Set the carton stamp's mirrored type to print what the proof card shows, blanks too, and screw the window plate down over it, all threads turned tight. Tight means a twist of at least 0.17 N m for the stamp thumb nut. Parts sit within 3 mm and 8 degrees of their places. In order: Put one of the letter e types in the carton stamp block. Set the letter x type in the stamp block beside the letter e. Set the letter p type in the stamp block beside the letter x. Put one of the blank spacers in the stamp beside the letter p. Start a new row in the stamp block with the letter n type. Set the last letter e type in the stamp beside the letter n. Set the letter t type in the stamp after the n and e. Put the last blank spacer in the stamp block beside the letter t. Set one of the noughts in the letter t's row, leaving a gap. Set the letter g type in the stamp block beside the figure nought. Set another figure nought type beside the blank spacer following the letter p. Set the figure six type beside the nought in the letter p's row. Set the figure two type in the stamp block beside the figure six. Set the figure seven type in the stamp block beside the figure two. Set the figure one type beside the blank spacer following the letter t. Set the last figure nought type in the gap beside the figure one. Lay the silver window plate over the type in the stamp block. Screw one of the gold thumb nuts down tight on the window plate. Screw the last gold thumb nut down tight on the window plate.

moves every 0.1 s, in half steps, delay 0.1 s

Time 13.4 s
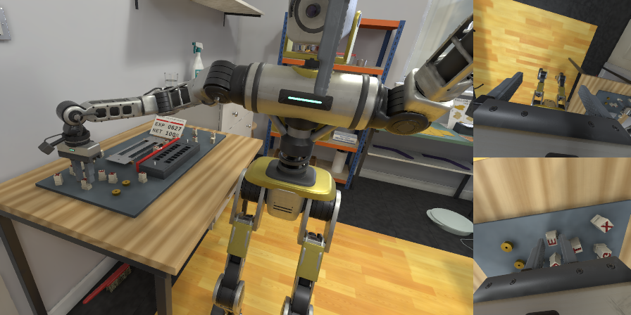C525 R388616418500600500403500524030e440561468 L532513302500600500405500531110e591475339

R500508500500502500484
R500502500
hold
hold
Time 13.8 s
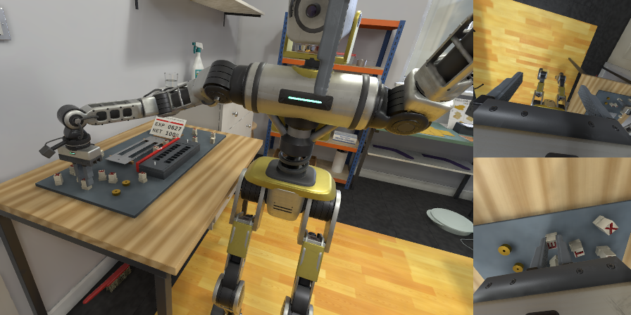C525 R388619418500600500403500525018e440562467 L532513302500600500405500531110e591475339

R500496500
R500484500
R501468502
R504446507
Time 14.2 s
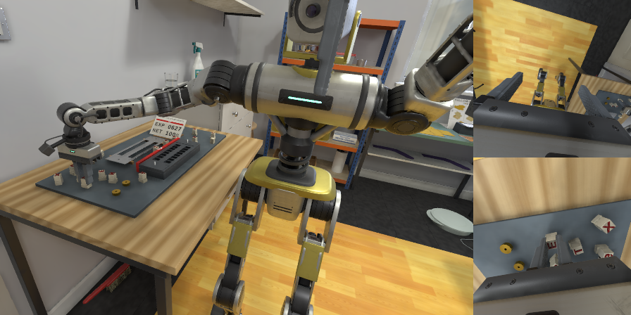C525 R388616418500600500403500525018e440561467 L532513302500600500405500531110e591475339

R510430515
R526434536
R541448559
R557472582502502499500
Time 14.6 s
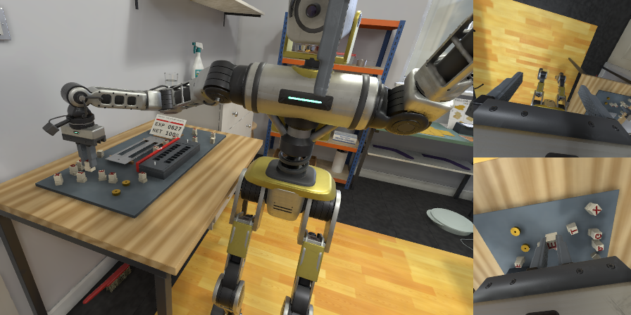C525 R390604422500600500403500525018e442560471 L532513301500600500405500531110e591475339

R568490599502504499500
R574500607
R575500609500502500500
R574500607
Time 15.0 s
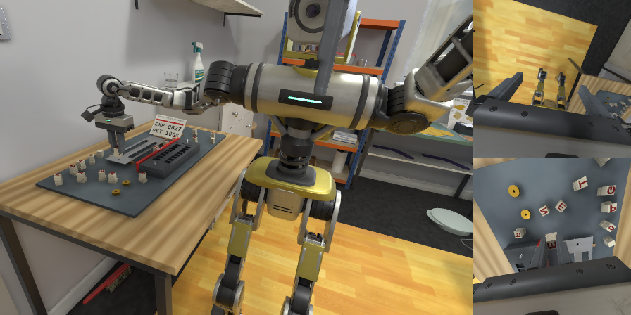C525 R406600445500600500404500526018e461562483 L532513302500600500405500531110e591475339

R574500607501504497500e613498529
R574502607
R574502607502502499500e607502506
R575500606500502500500e601510493
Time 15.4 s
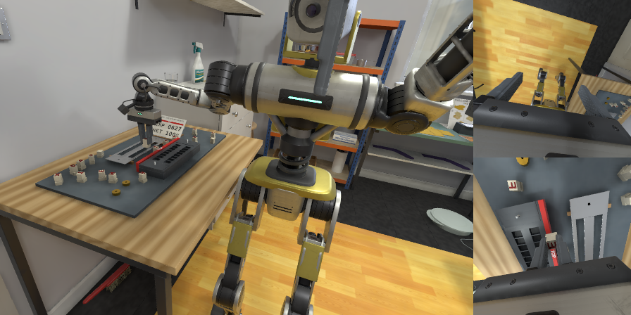C525 R423600469500600500404500528018e486561490 L532513302500600500405500531110e591475339

R574500604500504500500e592500490
R567502597e577486492
R557506582502502499500e559488492
R540510557e534506487
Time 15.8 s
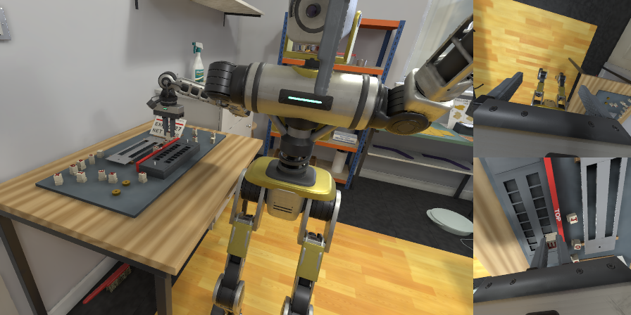C525 R438600491500600500405500530018e507561488 L532513302500600500405500531110e591475339

R524514537e516522485
R511512517e505518489
hold
hold
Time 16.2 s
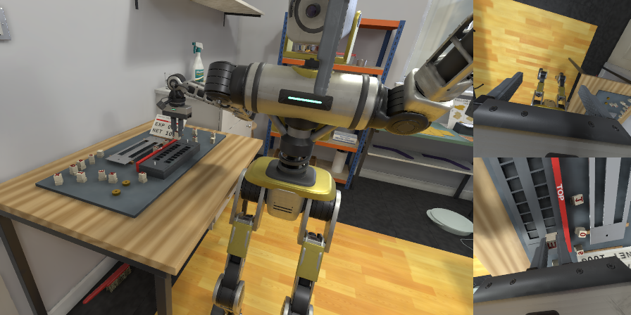C525 R443602497500600500405500531018e512564486 L532513302500600500405500531110e591475339

hold
R499502498
R500506500
R500510500500502500500
R500512500
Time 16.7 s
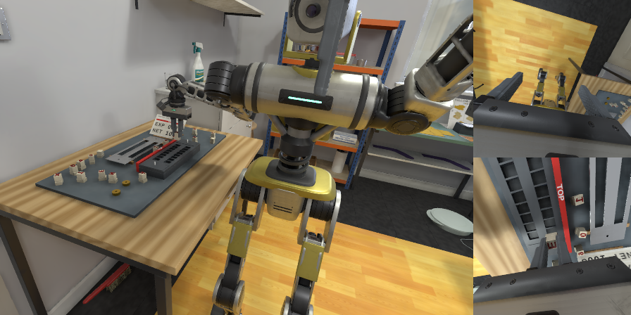C525 R443603497500600500405500531018e512564486 L532513302500600500405500531110e591475339

R500512500
R501512502
R501512502
R500512500
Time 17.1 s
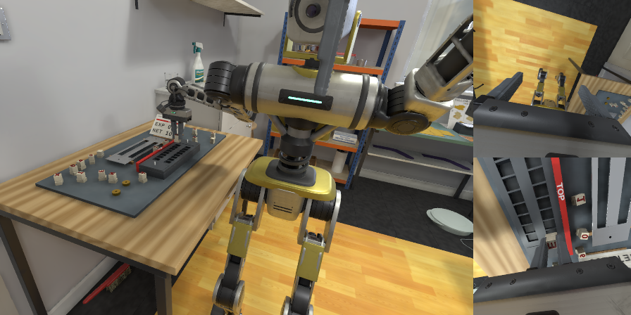C525 R443606498500600500405500532018e512565485 L532513302500600500405500531110e591475339

R499510498
R500510500
R500512500
R500512500
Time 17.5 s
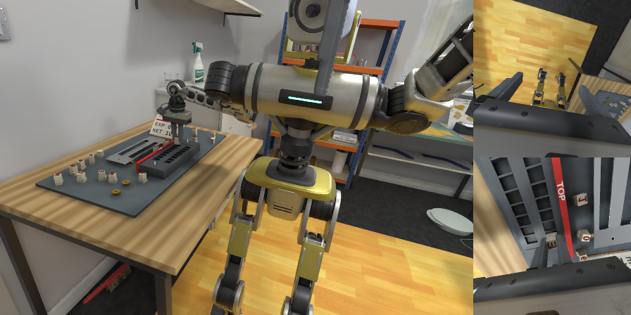C525 R443608497500600500405500532018e512566484 L532513302500600500405500531110e591475339

R500510500
R500510500
R500512500
R500510500
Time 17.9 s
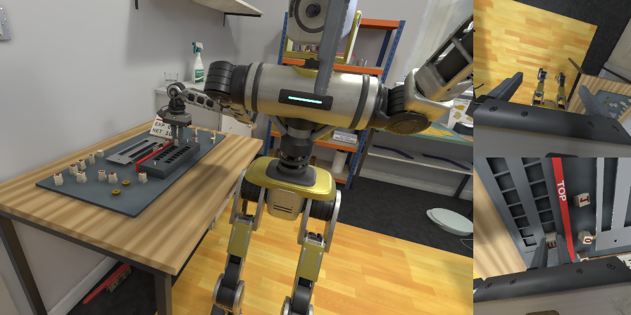C525 R443611497500600500405500532018e513567484 L532513302500600500405500531110e591475339

hold
hold
hold
R500500500500500500510
R500500500500500500509
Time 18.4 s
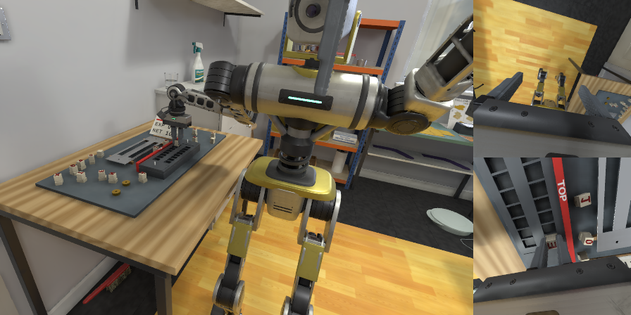C525 R443612497500600500405500532018e513567484 L532513302500600500405500531110e591475339

hold
hold
R500492500
R500478500
R494468494500502500500e492496506
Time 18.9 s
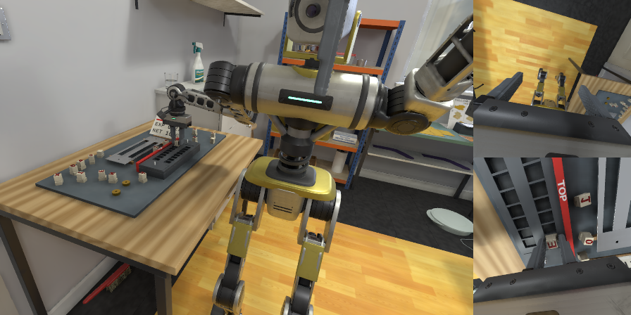C525 R443611497500600500405500532027e513567484 L532513302500600500405500531110e591475339

R482468483500506500500
R463476467500510500504
R446488447500516500500
R429500429500522500500e425526499
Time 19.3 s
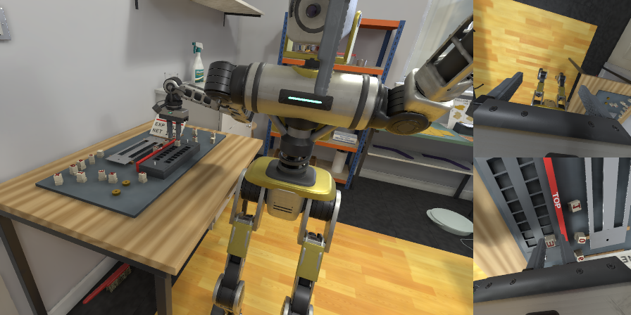C525 R440605495500600500406500535027e508566486 L532513302500600500405500531110e591475339

R416502421500526500500e409530493
R411500417500526500500e400526490
R412500414500526500500e397522482
R412500414500528500500e398506484
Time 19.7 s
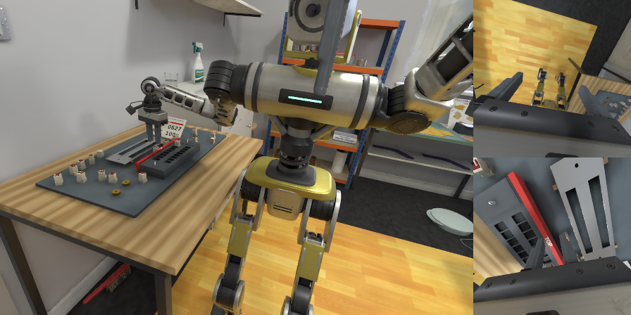C525 R421605477500600500415500552031e489572485 L532513302500600500405500531110e591475339

R410500415500528500500e401490484
R412500414500526500500
R412500414499526503500e402482471
R412500414499528503500e405476465
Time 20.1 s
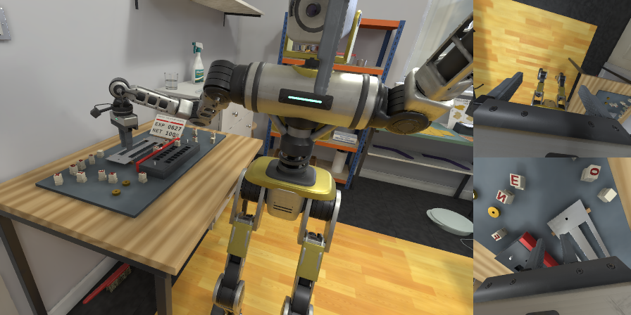C525 R402605458501600500427501568031e466571480 L532513302500600500405500531110e591475339

R413500416498528501500
R410500415498526501500e407470447
R410500415501526502500e410456444
R417504418501526502500e419456439
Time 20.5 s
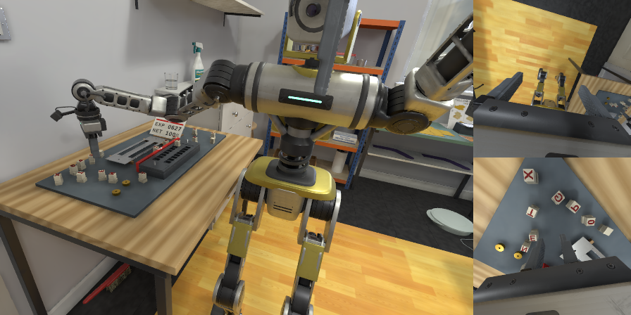C525 R382605439501600500443501582031e445566470 L532513302500600500405500531110e591475339

R428514428498524501500
R442524445498518501500
R461528463498510501500
R480526480498506501500
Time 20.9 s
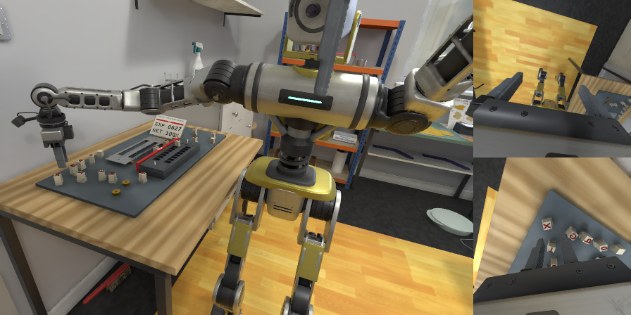C525 R366607424501600501458500591031e430557456 L532513302500600500405500531110e591475339

R493514493
R499504498
R500502500
hold
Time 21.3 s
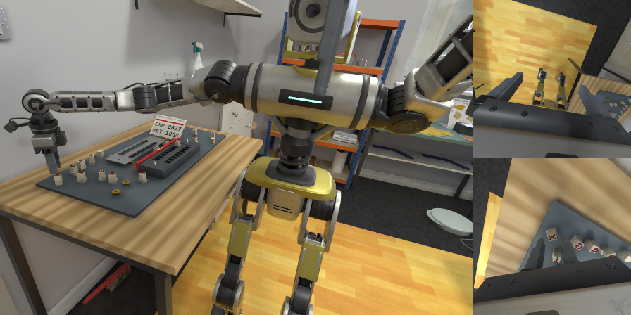C525 R363610421501600500460500592031e428556453 L532513302500600500405500531110e591475339

R500510500
R500528500500502500500
R500538500
R500532500
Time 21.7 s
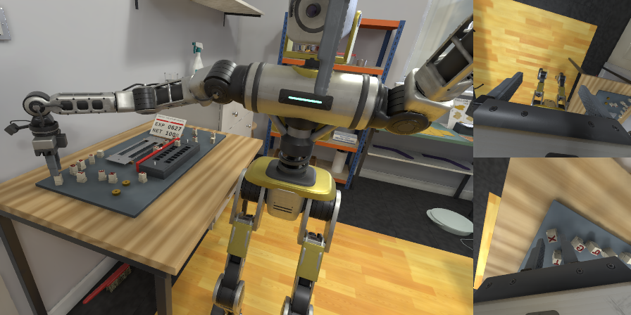C525 R363612421501600500460500592031e428557453 L532513302500600500405500531110e591475339

R502520499
R500510500
R500504500501500502483
R500500500
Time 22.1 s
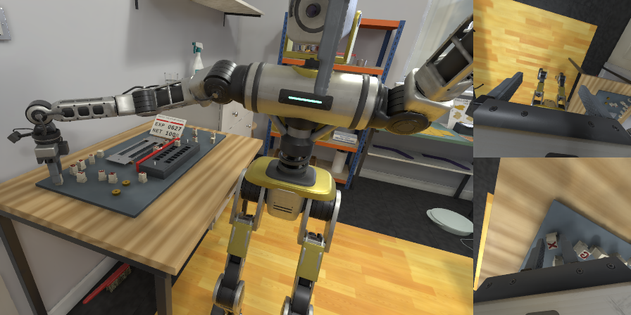C525 R364619421501600500461500592031e428558452 L532513302500600500405500531110e591475339

hold
hold
R500494500
R500480500
